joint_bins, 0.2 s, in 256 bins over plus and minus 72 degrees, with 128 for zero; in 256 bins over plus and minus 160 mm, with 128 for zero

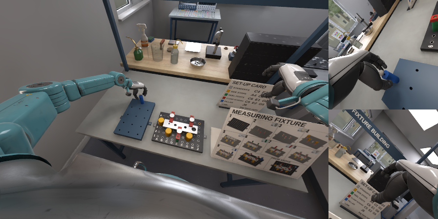R joints 42 63 -39 134 17 -69 62, 502 -269 384, 56 0 -83, 83 0 56, 65, tips 15 6 125, 24 87 125, 7 87 126. L joints 62 45 -81 64 86 -34 -16, 571 304 100, 0 0 -100, -87 50 0, 39, tips 15 -20 124, 24 -74 125, 7 -74 125. Torso joints 472. Base. Head 14 53. Camera 97 18 660, 58 15 -80, 25 -97 0

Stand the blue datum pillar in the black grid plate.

128 128 128 128 128 128 128 175 128 128 128 128 128 128 128 128 128 128 127 128 127 129 128 127 103 128 128 128 128 128 128 128 128 128 128 128 128 128 128 128
